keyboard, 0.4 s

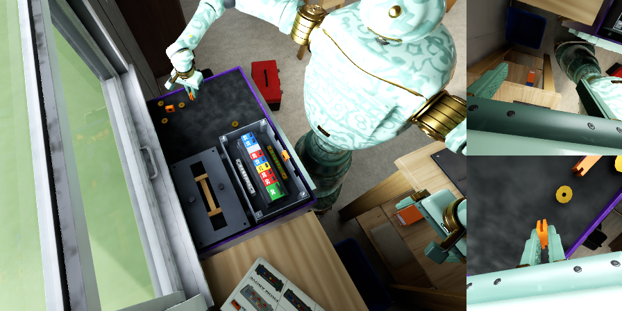R -233 846 655, -2 100 -2, -91 -1 41, 12. L 364 604 76, 1 100 1, -44 0 90, 110. Base. Camera 907, -7 91 40, 100 8 0

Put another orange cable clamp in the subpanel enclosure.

R> d78 r23 s55 k3 q12 j1 x12
